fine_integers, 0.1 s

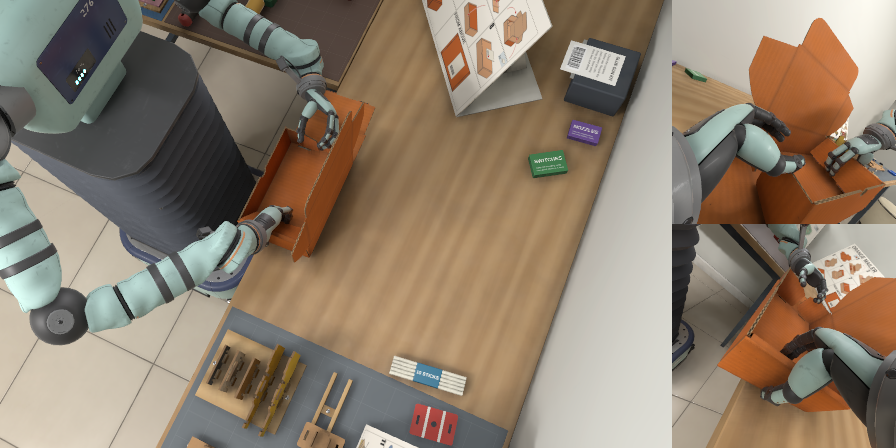R 412 -80 29, 0 2 -100, 17 99 2, 49, tips 12 9 104, 18 70 105, 4 70 106. L 407 116 73, 6 -98 -17, -99 -3 -15, 33, tips 15 -18 104, 18 -63 105, 4 -64 105. Base. Camera 808 -355 1212, -23 27 -94, 90 43 -9
41221,-8039,2883,-2679,-31297,-343,4863,1247,879,10428,1763,6957,10550,413,7046,10569,40692,11607,7347,12949,-14333,12663,3336,1518,-1755,10403,1764,-6324,10523,412,-6377,10483,0,0,0

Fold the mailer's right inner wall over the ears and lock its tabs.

41224,-8047,2825,-2678,-31298,-304,4402,1247,1279,10428,1764,6606,10550,305,6893,10567,40699,11579,7122,12933,-14309,12640,3515,1242,-1557,10403,1760,-6331,10521,388,-6369,10429,3,13,-1
